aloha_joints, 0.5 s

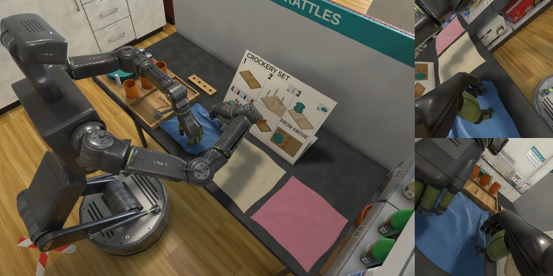R joints 62 46 -52 68 115 -86 -76, 517 -236 844, -2 23 -97, -4 97 23, 35, tips 15 22 124, 21 72 125, 4 72 125, -13 73 122, -27 75 109. L joints 84 -13 -87 76 82 -69 2, 359 -221 845, -2 23 -97, -6 97 24, 37, tips 15 -21 125, 21 -73 125, 4 -73 125, -12 -74 122, -28 -76 109. Torso joints 324. Base. Camera 21 -759 1753, 37 44 -82, 76 -65 0
[1.460, -0.222, -1.518, 1.333, 1.437, -1.210, 0.042, 0.39, 0.015, -0.021, 0.125, 0.021, -0.073, 0.125, 0.004, -0.073, 0.125, -0.012, -0.074, 0.122, -0.028, -0.076, 0.109, 1.081, 0.794, -0.914, 1.186, 2.003, -1.503, -1.334, 0.36, 0.015, 0.022, 0.124, 0.021, 0.072, 0.125, 0.004, 0.072, 0.125, -0.013, 0.073, 0.122, -0.027, 0.075, 0.109, 0.324, 0.000, 0.000, 0.000]

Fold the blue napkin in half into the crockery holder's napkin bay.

[1.393, -0.017, -1.488, 1.580, 1.362, -1.075, 0.063, 0.39, 0.015, -0.021, 0.125, 0.021, -0.073, 0.125, 0.004, -0.073, 0.125, -0.012, -0.074, 0.122, -0.028, -0.076, 0.109, 1.160, 0.717, -0.994, 1.257, 1.844, -1.467, -1.157, 0.39, 0.015, 0.020, 0.124, 0.021, 0.074, 0.125, 0.004, 0.073, 0.125, -0.013, 0.073, 0.122, -0.027, 0.075, 0.109, 0.324, 0.000, 0.000, 0.000]
